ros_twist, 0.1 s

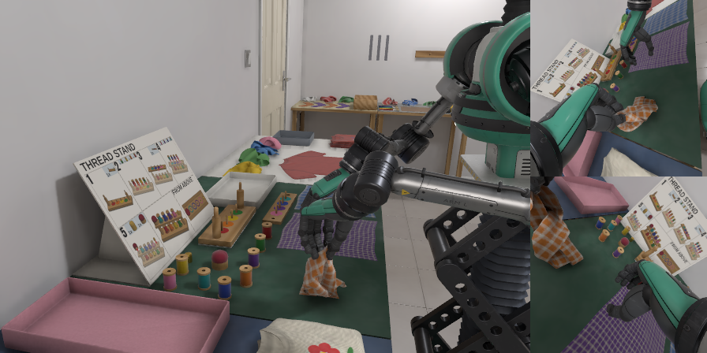R 388 82 90, -1 0 -100, 94 35 -1, 47, tips 15 16 124, 21 78 125, 4 78 125, -13 78 122, -28 80 109. L 364 308 136, 8 -10 -99, -62 77 -13, 0, tips 16 -43 125, 21 -53 126, 3 -48 126, -13 -47 122, -27 -49 109. Base. Camera 319 1011 496, 22 -93 -30, -97 -23 1

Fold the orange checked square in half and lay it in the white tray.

right_twist: {linear: {x: 0.000, y: 0.000, z: 0.000}, angular: {x: 0.00, y: 0.00, z: 0.00}}
right_gripper: {position: 0.047}
right_thumb: {thumb_x: 0.000, thumb_y: 0.000, thumb_z: 0.000}
right_index: {index_x: 0.000, index_y: 0.000, index_z: 0.000}
right_middle: {middle_x: 0.000, middle_y: 0.000, middle_z: 0.000}
right_ring: {ring_x: 0.000, ring_y: 0.000, ring_z: 0.000}
right_little: {little_x: 0.000, little_y: 0.000, little_z: 0.000}
left_twist: {linear: {x: 0.028, y: -0.023, z: 0.132}, angular: {x: -0.19, y: -0.18, z: 0.10}}
left_gripper: {position: 0.000}
left_thumb: {thumb_x: 0.000, thumb_y: 0.000, thumb_z: 0.000}
left_index: {index_x: 0.000, index_y: 0.000, index_z: 0.000}
left_middle: {middle_x: 0.000, middle_y: 0.000, middle_z: 0.000}
left_ring: {ring_x: 0.000, ring_y: 0.000, ring_z: 0.000}
left_little: {little_x: 0.000, little_y: 0.000, little_z: 0.000}
cmd_vel: {linear: {x: 0.000, y: 0.000}, angular: {z: 0.00}}
